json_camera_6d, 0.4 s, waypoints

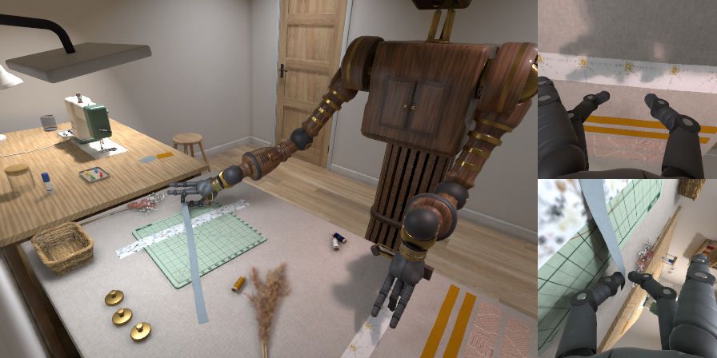R -336 92 1201, -86 46 24, -50 -60 -63, 4, tips 0 -13 145, 23 92 138, 0 8 146, -23 90 139. L 341 317 786, -6 91 41, 67 -27 70, 51, tips 0 35 145, 23 -101 131, 0 -33 146, -23 -103 129. Camera 687, 3 -89 -46
{"right": {"position": [-0.336, 0.092, 1.201], "rotation": [0.141, 0.655, -0.742, -0.495, -0.603, -0.626], "gripper": 0.004, "thumb": [0.000, -0.013, 0.145], "index": [0.023, 0.092, 0.138], "middle": [0.000, 0.008, 0.146], "ring": [-0.023, 0.090, 0.139]}, "left": {"position": [0.341, 0.317, 0.786], "rotation": [-0.743, -0.311, 0.593, 0.667, -0.267, 0.696], "gripper": 0.051, "thumb": [0.000, 0.035, 0.145], "index": [0.023, -0.101, 0.131], "middle": [0.000, -0.033, 0.146], "ring": [-0.023, -0.103, 0.129]}}

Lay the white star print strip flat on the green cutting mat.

{"right": {"position": [-0.337, 0.073, 1.223], "rotation": [0.120, 0.631, -0.767, -0.517, -0.620, -0.590], "gripper": 0.051, "thumb": [0.000, -0.035, 0.145], "index": [0.023, 0.099, 0.133], "middle": [0.000, 0.033, 0.147], "ring": [-0.023, 0.102, 0.130]}, "left": {"position": [0.341, 0.317, 0.786], "rotation": [-0.743, -0.311, 0.593, 0.667, -0.266, 0.696], "gripper": 0.051, "thumb": [0.000, 0.036, 0.145], "index": [0.023, -0.103, 0.128], "middle": [0.000, -0.033, 0.146], "ring": [-0.023, -0.103, 0.129]}}
